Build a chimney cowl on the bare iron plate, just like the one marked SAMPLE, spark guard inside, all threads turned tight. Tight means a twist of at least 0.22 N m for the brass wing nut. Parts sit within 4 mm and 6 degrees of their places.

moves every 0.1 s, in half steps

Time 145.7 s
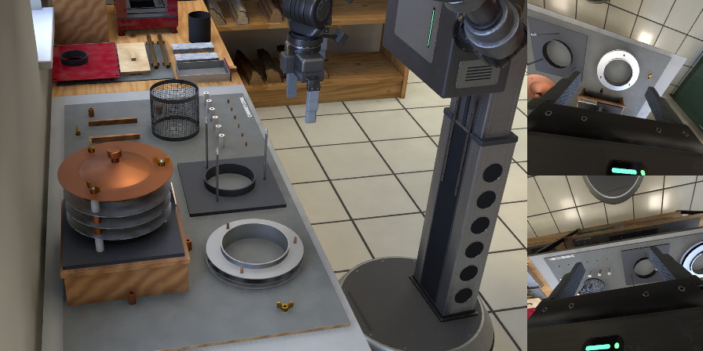C532 R540676685500600500528500404110e541571739 L527667583500600500528500404110e587588569

hold
L501512494499502506500
L500530486496504513500
L503560472494510525500
L503586460491514537500
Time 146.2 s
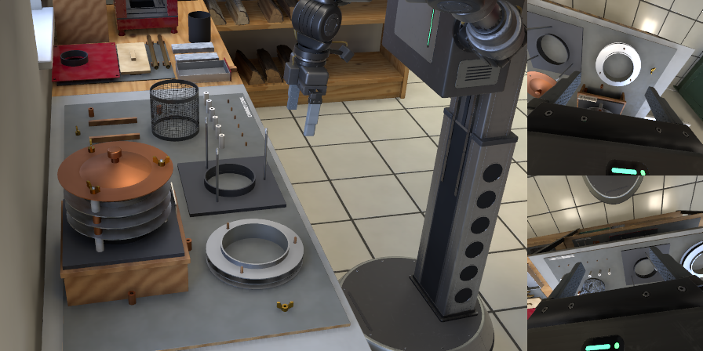C532 R540676685500600500528500404110e541571739 L527675580488599497524500403110e591592563

L503606450492516547500e571600397
L503616446493518554500e584634391
L503618446494518556500e599648400
L503620446494520558500e616646417
L503614448496518556500
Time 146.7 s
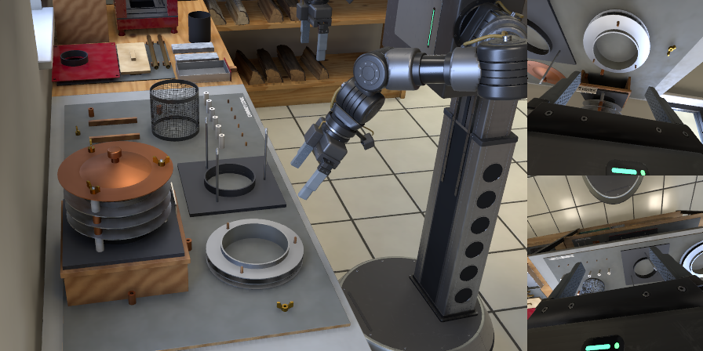C532 R540676685500600500528500404110e541570739 L527705567445583497507501400110e612622539

L505612450497516552500
L506590454498512544500
L505566462498510534500
L502538476498506522500e537546498
L502516490
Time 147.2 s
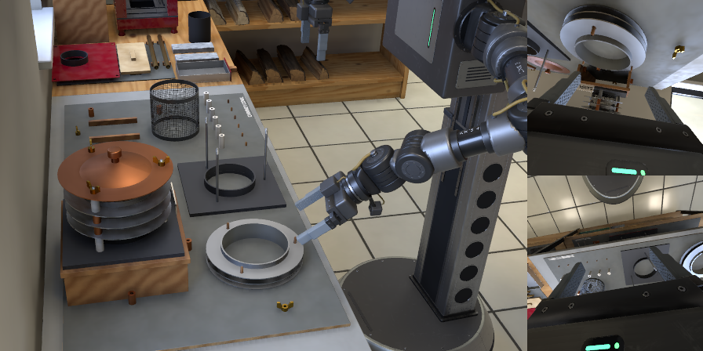C532 R540676685500600500528500404110e541571739 L528722558424565502499501400110e631645534

hold
hold
hold
R492506497500510498500 L503494507500516498500
R483516493501522494500 L506486513499532494500
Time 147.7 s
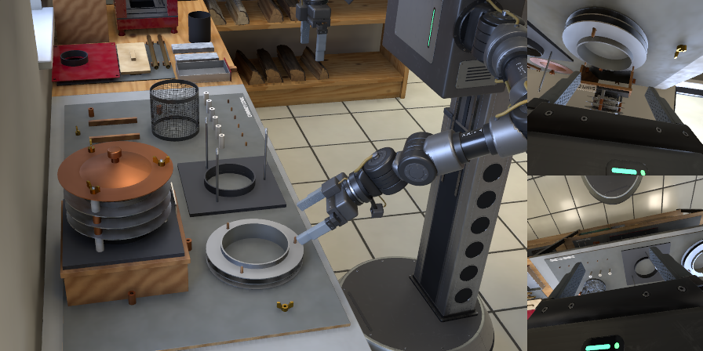C532 R539677685501600500524500403110e540571739 L529721559424565507492501400110e633646534

R473526491502534488500 L507478517497546491500
R466532488502544486500 L506474521498552489500
R460534487500548486500 L508472524498556489500
R460536485498550486500 L510472526496558489500
R460536485497550485500 L512470524494560489500
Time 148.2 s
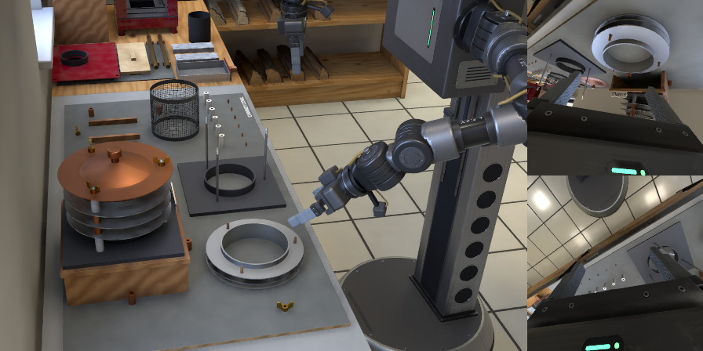C532 R530685681513599498485500401110e530581738 L531715564440571537448500415110e632641534

R462536485496550487500 L510470526494560491500e453464504
R462534487496550487500 L508470526494560491500
R462536487494550487500 L510472526492560490500
R462536485492548486500 L510472524489558492500
R462534485492546488500 L510472524489558494500
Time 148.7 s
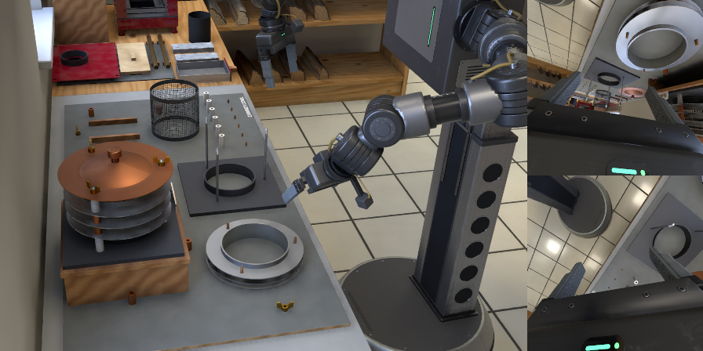C532 R521694678522597486445500416110e520594743 L534708570470578555413500451110e618632536

R470526489492538490500 L510472526489560494500e424464525
R479518492493528495500e487526518 L510472526489560496500e423464531
R489510496496516497500 L512472526489560496500e425464534
L512472524488560498500e424460539
L512472524488560500500e428462542
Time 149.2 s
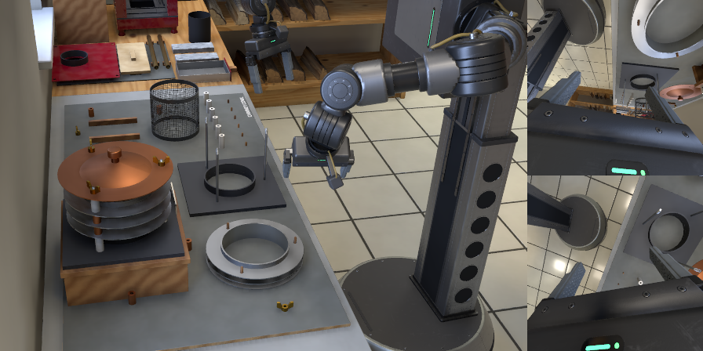C532 R517698676523595479431500427110e516601746 L536701576500584555400500500110e600623544

L510472524488558500500
L510472526487560502500
L510472526487560502500
L512472524489560504500
L512472524489558504500
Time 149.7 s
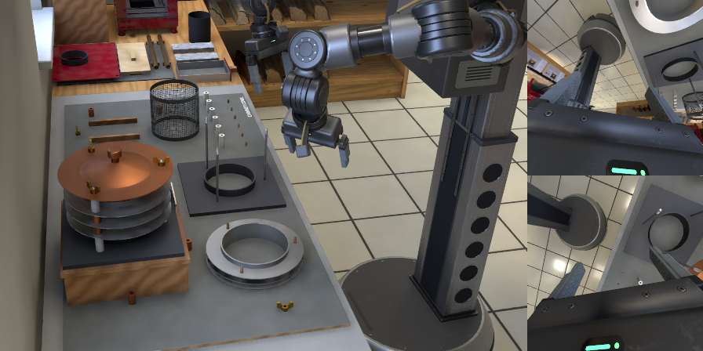C532 R517698676523595479431500427110e516601746 L539694582523589540413500550110e586611556

L512472524489558506500
L510472524491560506500
L512472524493558507500
L510472524493556507500
L509476520495548507500e496456536
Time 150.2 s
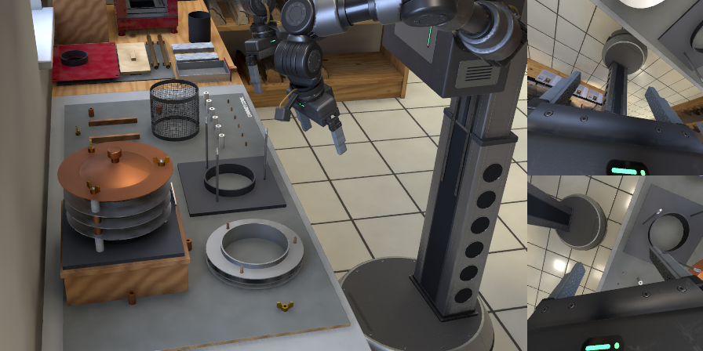C532 R517698676523595479431500427110e516601746 L542687588532593519448501585110e579600567

L507482516497538508500
L505490509499522504500
hold
L500500498500502500500
hold
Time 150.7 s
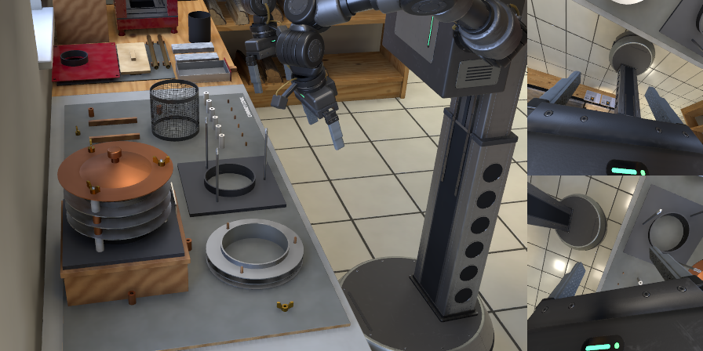C532 R517698676523595479431500427110e516601746 L542685590532594513460500592110e579595571

hold
B500500503
B500500510
B500500522
B500500534
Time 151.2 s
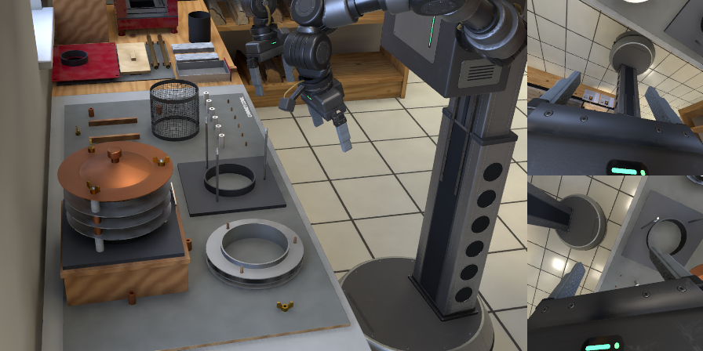C532 R518698671524595480435500424110e515601742 L547685586531594515456501590110e583595569

L503500496500498500500 B500500544
R503498494 L505500497 B500500553
B500500561
B500500567
B500500572
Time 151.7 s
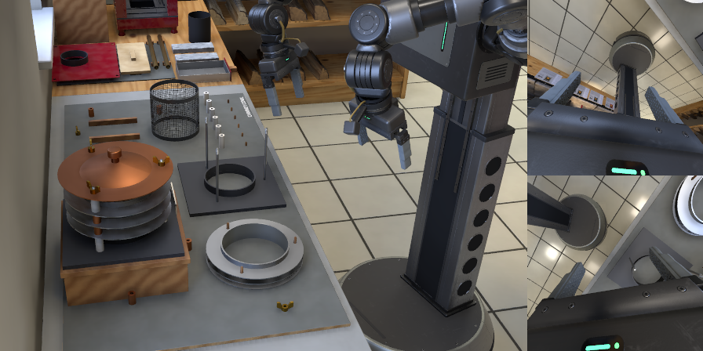C532 R526697645528595486453500412110e508601716 L574685569527594521437501577110e611595561

L502500498 B500500575
B500500578
R502500500 B500500577
B500500574
B500500573
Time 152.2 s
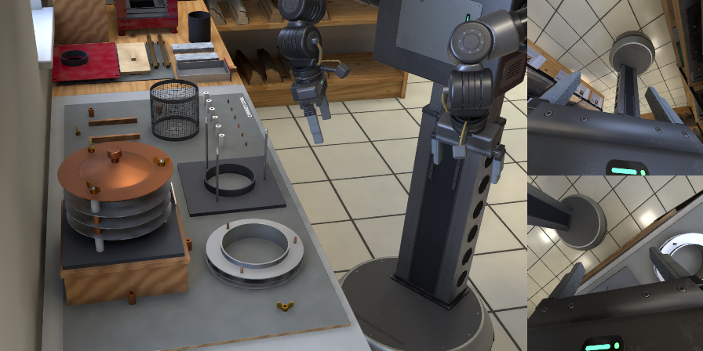C532 R546698615531595494481500402110e507601678 L614685556520594528417500556110e651595559

B500500568
B500500560
B500500551
B500500542
L496498501 B500500532
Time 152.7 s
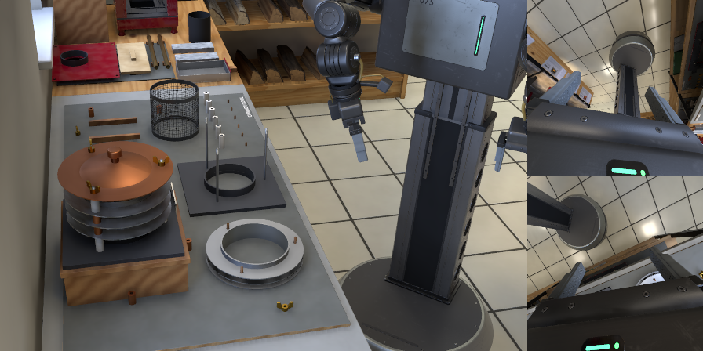C532 R564697599531595500501500400110e514601650 L643685554513594532408500538110e681595566

B500500521
R496500501 B500500509
R495500503 L496500501 B505500502
B516500499
B529500499
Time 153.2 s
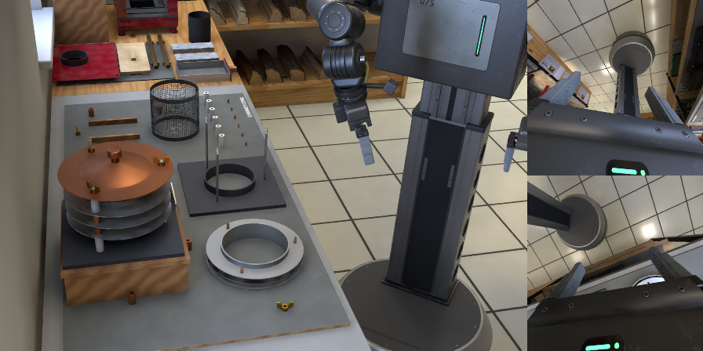C532 R565697594531595501504499400110e514601643 L644684552512594531407501536110e684595565

B541500499
B550500500
B555500500
B559500500
B559500500
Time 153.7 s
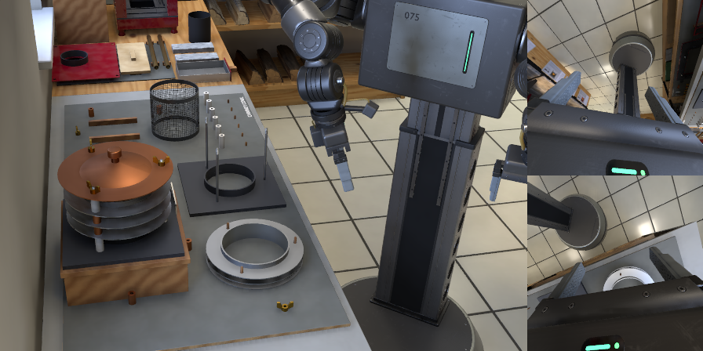C532 R550698567531595501504500400110e501601619 L630685525513594532407501536110e671595541

B555500500
B549500500
B540500500
B529500500
B517500500
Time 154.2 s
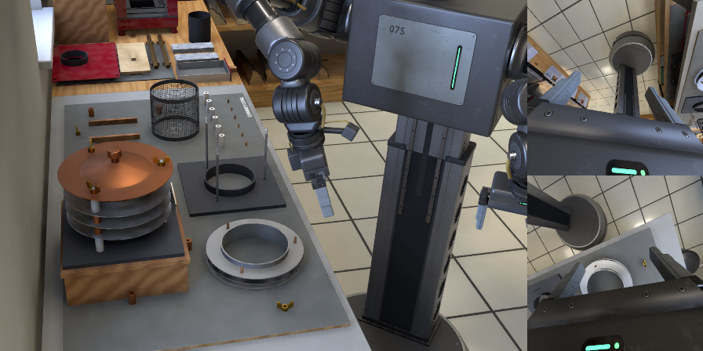C532 R539698547531595502504501400110e490601598 L619686504513594532407501536110e659595519

B506500498
R503496507 B500500493
B499500485
B499500476
L494502499500502500500 B500500468
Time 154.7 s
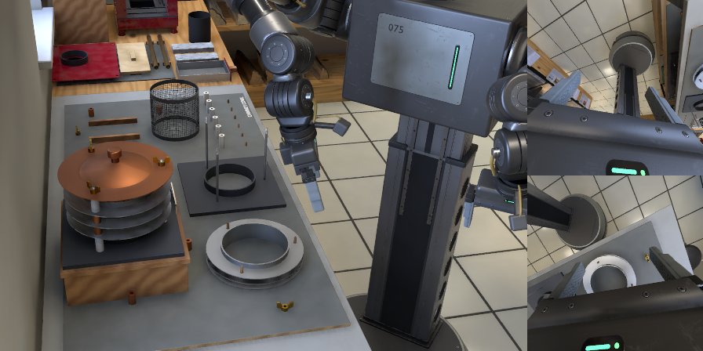C532 R535697552531595499498500400110e487601602 L612685505514594531409500541110e653595516

R494502499 L494500499 B500500460
B500500453
R499498504 B500500447
R501498504 L499498504 B500500440
B499500435
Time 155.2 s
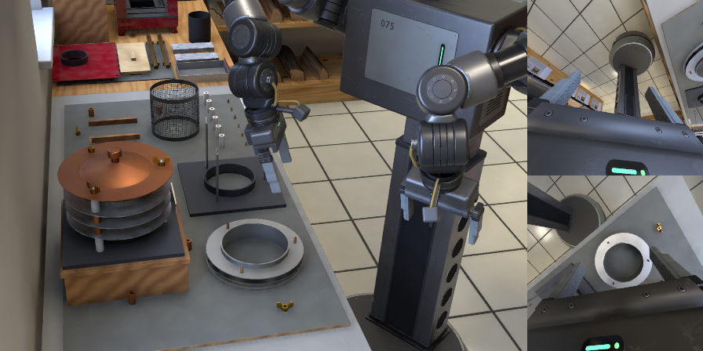C532 R517697568530595493478500402110e481601625 L583685507520594528419500559110e628595510

R498500502 B500500430
B500500425
B500500422
B500500421
L500498502 B500500419
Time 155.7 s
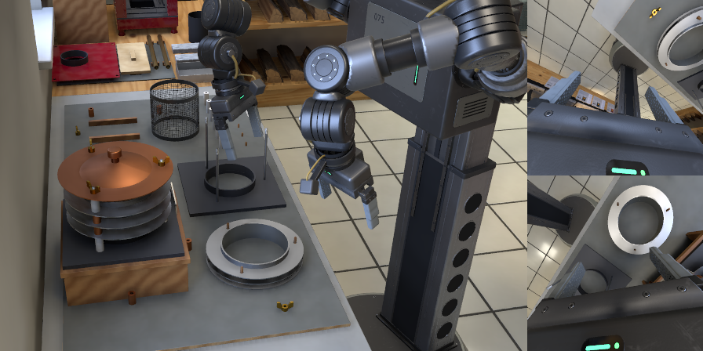C532 R498697599527595485451500413110e480601663 L544685521528594521439500580110e588595511

B500500418
B500500418
B500500419
B500500422
B500500424
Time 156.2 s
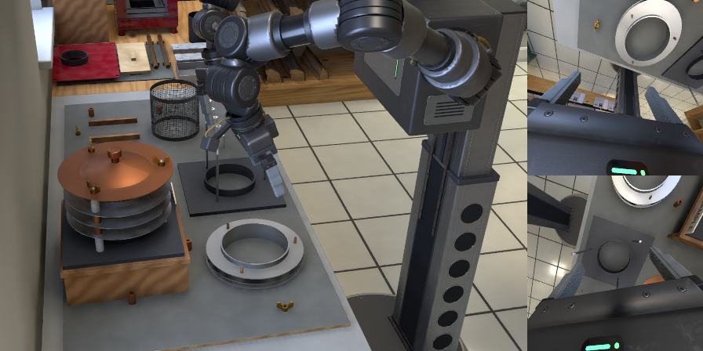C532 R489698635521595477427500432110e491601702 L508685547533594511466501594110e548595524

B500500428
L502500498 B500500432
B500500437
B500500445
B500500450
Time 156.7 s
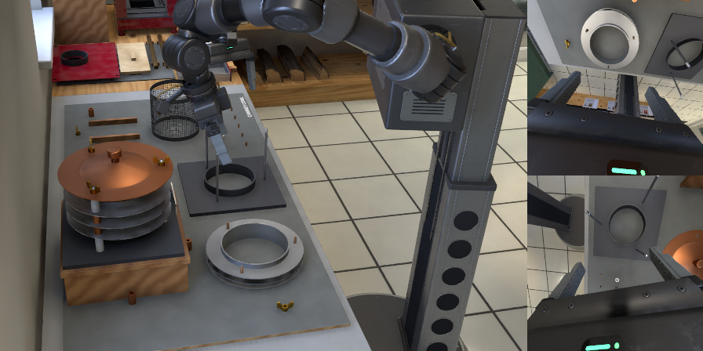C532 R490698664515595473413500451110e509601729 L488685574534594503490501600110e519595543

L502500498 B500500458
B500500465
R500500498 B500500473
L501500496 B500500481
R501500496 B500500489
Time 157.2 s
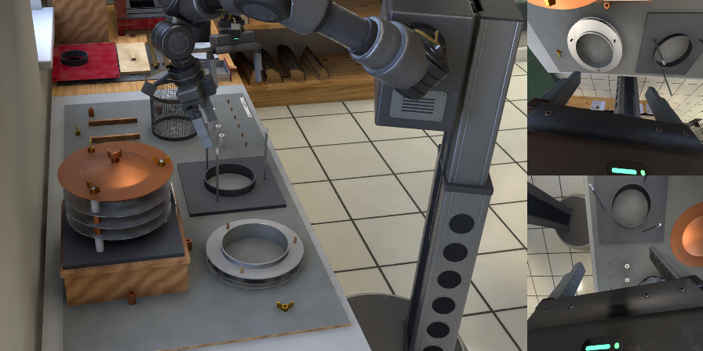C532 R492698677512595471408500461110e520601741 L481685588534594499501501600110e507595555

L501500496
hold
hold
R500500500
hold
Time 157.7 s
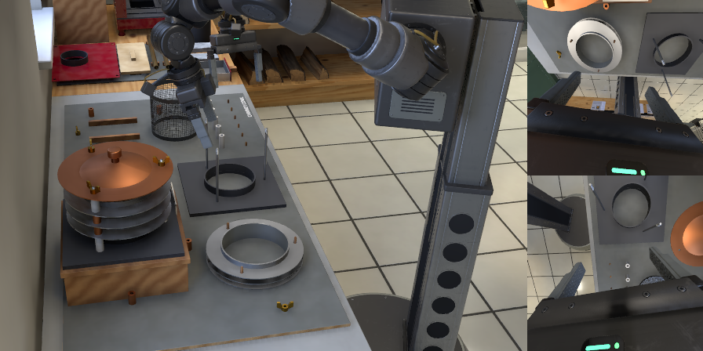C532 R493698677512595471408500462110e521601741 L481685588534594499501500600110e506595555

hold
hold
hold
R500508500e500508500 L500508500e500508500
R500522500e500522500 L500522500e500522500
R500540500e500538500 L500540500e500538500
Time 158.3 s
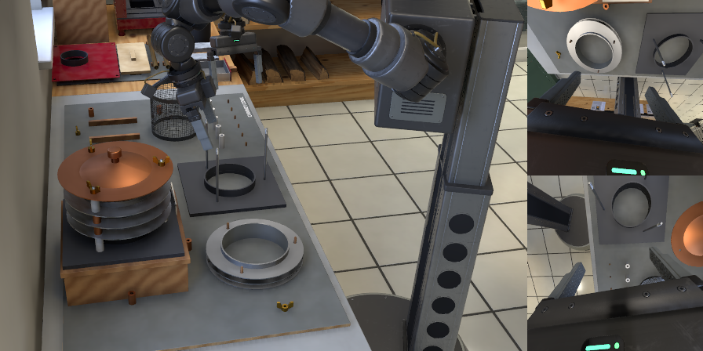C532 R493699677512595471408500462110e520603741 L481687588534594499501500600110e506597555

R500552500e498550500 L500552500e498550498
R500556500e498552500 L500556500e496552497
R500550500e498548500 L500550500e498548500
R500538500e502540500 L500538500e502540500
R502520500e504528501 L502520500e504528501
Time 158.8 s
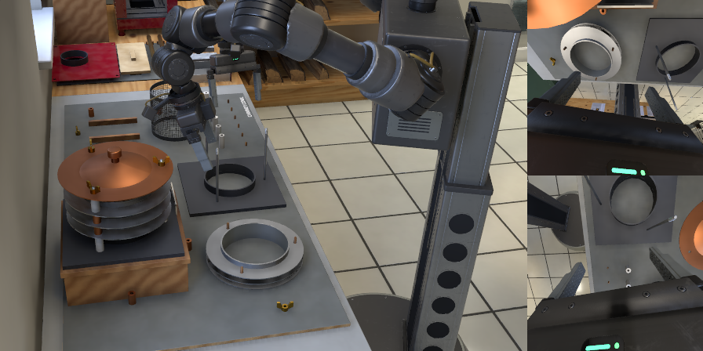C532 R492712677512595471408500461110e520615741 L480699588534594499501500600110e506609555

Le504512501
hold
R500500500
hold
hold
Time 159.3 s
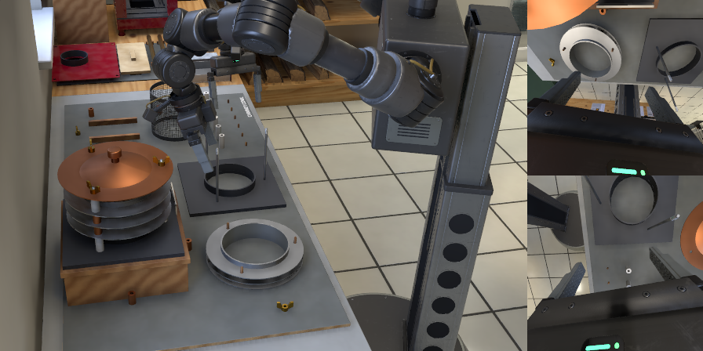C532 R492713677512595471408500462110e521616741 L481700588534594499501500600110e507610555

R495512507496510499460
R487524514492524499460
R479540525489538496460
R474548530487546496500
R470556533484552497460
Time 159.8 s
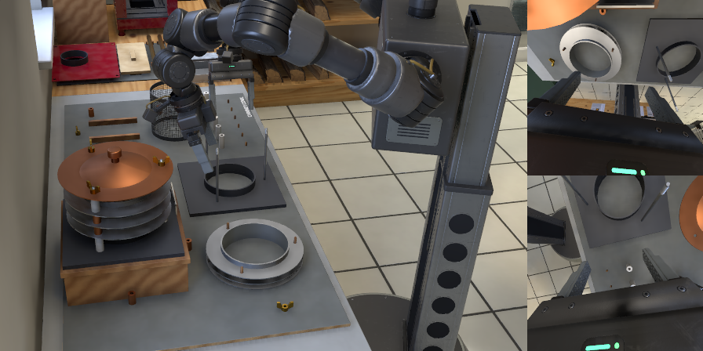C532 R489720681507593463401501484082e520625751 L481700588534594499501500600110e507610555

R470556531484554501460
R472558532486554502467
R474560530485550503500e513562551
R480558521489536502500
R488550512493520503500
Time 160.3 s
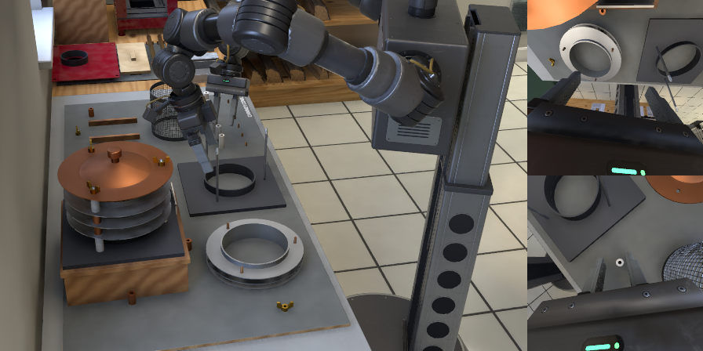C532 R482734688488587453403501526034e523641764 L481700588534594499501500600110e507610555

R495530503498508502500
hold
R500500500
hold
hold
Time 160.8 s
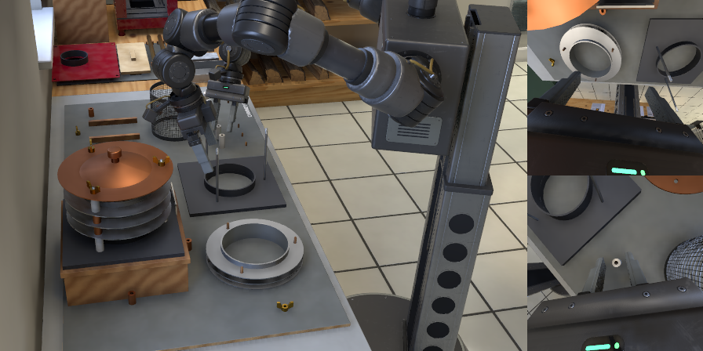C532 R481738689486587452404500529034e523644765 L481700588534594499501500600110e507610555

R500516500
R502532500
R504542501e496540501
R504538501e499546506
R502524500e501532506
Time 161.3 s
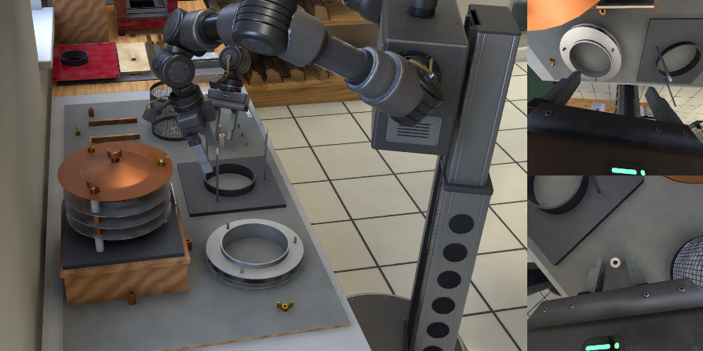C532 R482745689486587452404500529034e522651765 L481700588534594499501500600110e507610555

R500508502500502500466
hold
hold
hold
R500496500
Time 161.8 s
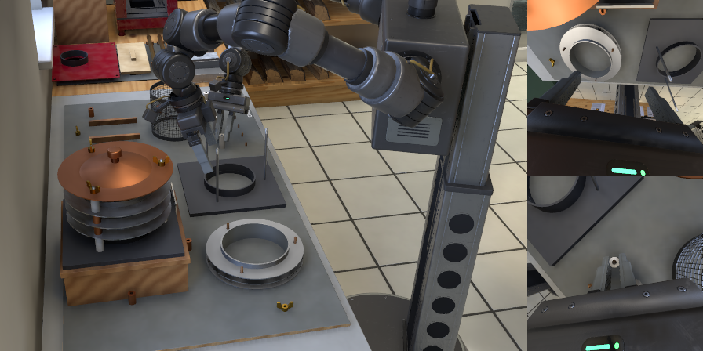C532 R482746689485587452405500530014e522652766 L481700588534594499501500600110e507610555

R500480500
R503458496
R516432478
R532418459
R548412435
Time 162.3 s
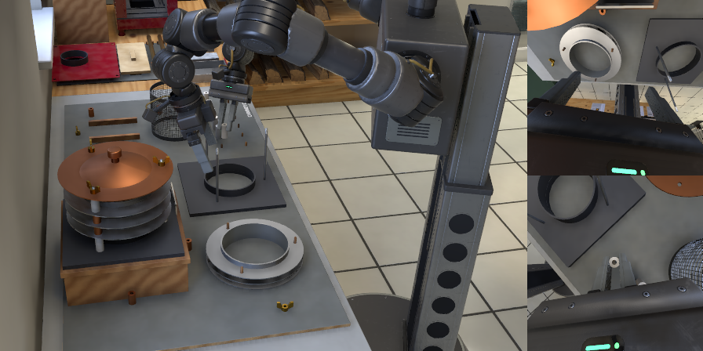C532 R484735685485587452405500530014e523644766 L481700588534594499501501600110e507610555

R561416421
R566418412e486432451
R566420412e486428439
R567418410e489424433
R566422412e492428428
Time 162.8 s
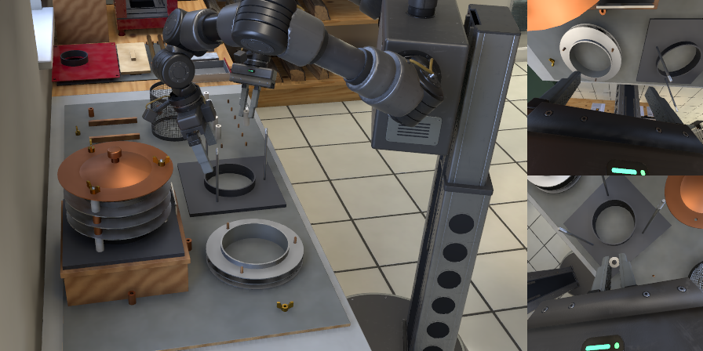C532 R500714664485587452405500530014e520628753 L481700588534594499501500600110e507610555

R563430418e497432426
R555444428e500442431 L500500500
R540474448
R524500470
R511510486
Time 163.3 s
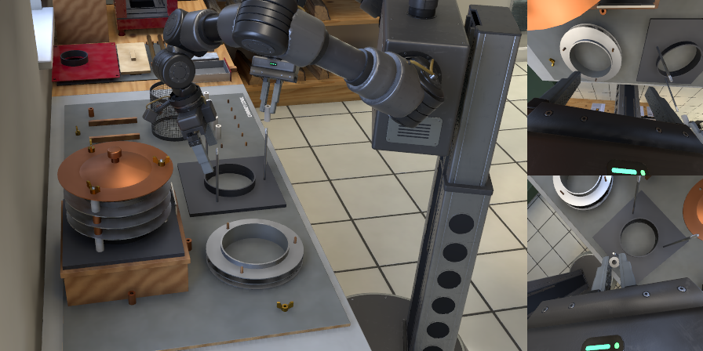C532 R512703649485587453405500530014e519616738 L481700587534594499501500600110e507610555

hold
hold
hold
R499502494
R496504487
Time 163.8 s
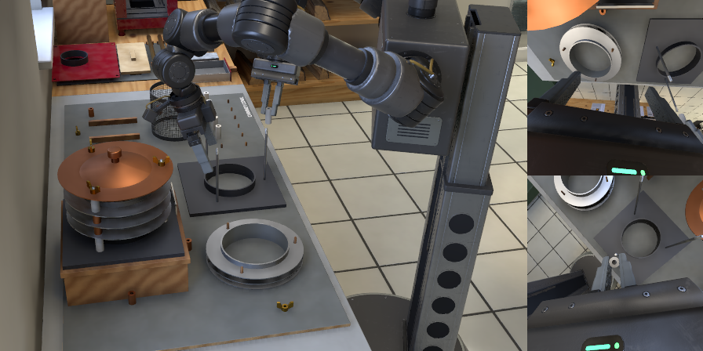C532 R512704648485587452405500530014e519617737 L481700588534594499501500600110e507610555

R495504483
R497502483
R498502487
hold
R500506500
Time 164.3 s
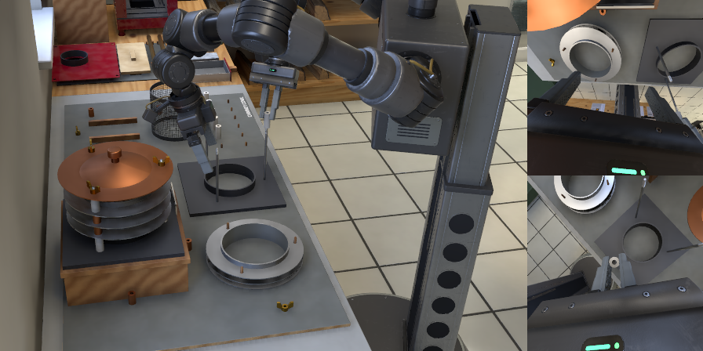C532 R511705644485587452405500530014e517618733 L481700588534594499501500600110e507610555

R500512502
R500512502
hold
hold
hold
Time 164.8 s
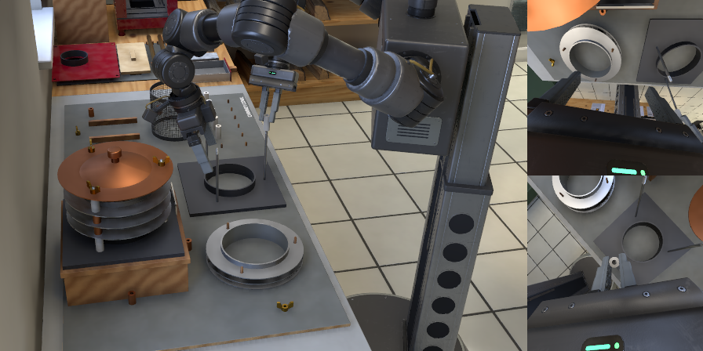C532 R511707645485587452405500530014e516619733 L481700588534594499501500600110e507610555

R502522500
R502548500
R500572500e475556490
R500584500e473566489
R500592500e473578489
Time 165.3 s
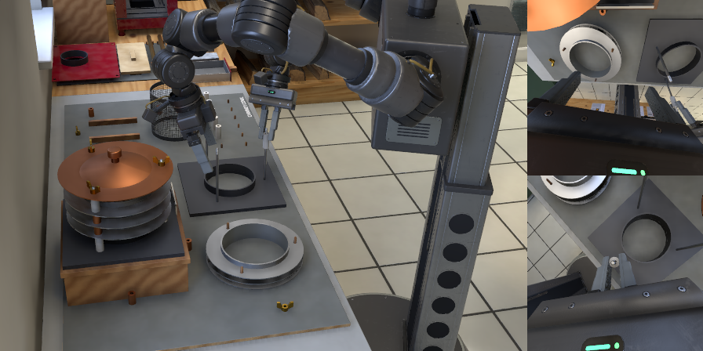C532 R511722644486587452405500530014e512630731 L480700588534594499501500600110e507610555

R502592500e477582492
R500588500e482584497
R502582500e487580496
R500566502e492560499
R500546500
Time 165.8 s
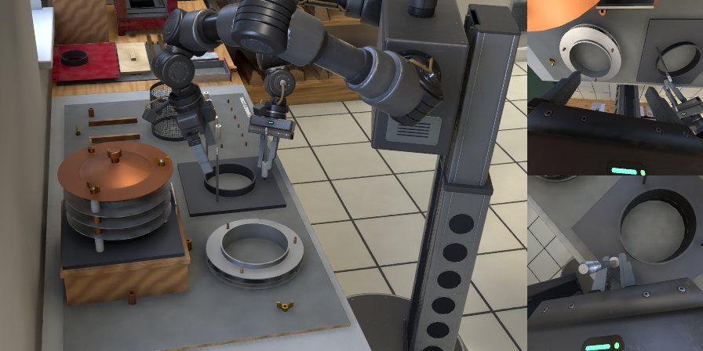C532 R511742645485587452405500530014e508649730 L480700588534594499501500600110e506610555

R500524500
R502508500500500502514
hold
hold
hold
